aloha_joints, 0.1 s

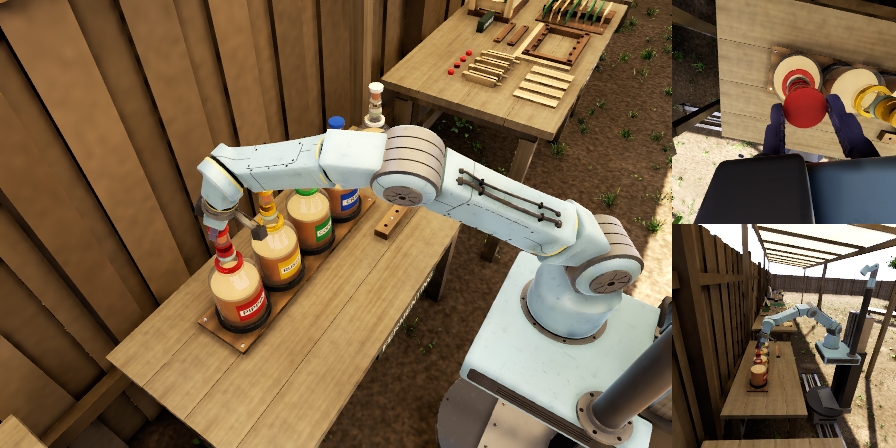R joints -35 55 -23 61 8 56 -26, 721 299 343, 33 12 -94, 38 -92 2, 42. Torso joints 592. Base. Camera 146 667 1050, 39 -55 -74, -83 -56 -3
[-0.616, 0.952, -0.405, 1.063, 0.147, 0.972, -0.446, 0.58, 0.592, 0.000, 0.000, 0.000]

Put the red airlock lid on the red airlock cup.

[-0.606, 0.955, -0.398, 1.047, 0.143, 1.002, -0.454, 0.39, 0.591, 0.000, 0.000, 0.000]
